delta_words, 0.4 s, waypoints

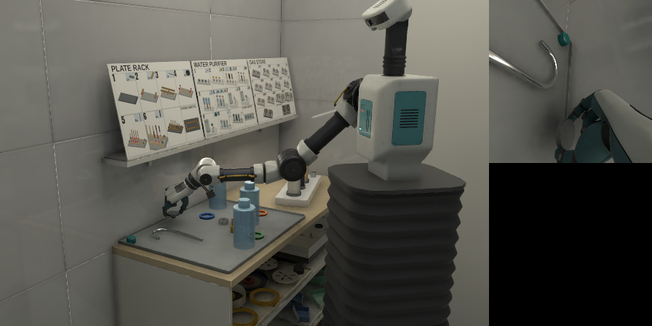R -270 606 1696, -24 87 44, -88 0 -48, 27, tips 15 17 124, 16 75 125, 6 44 65, -10 40 58, -21 39 53. Base. Camera 654, 0 24 97, 100 0 0

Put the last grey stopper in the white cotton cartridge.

R right 57 up 59 near 41 tipaway 0 close 14t501512498i501489498m500501498r500500499l500501499 B500500500
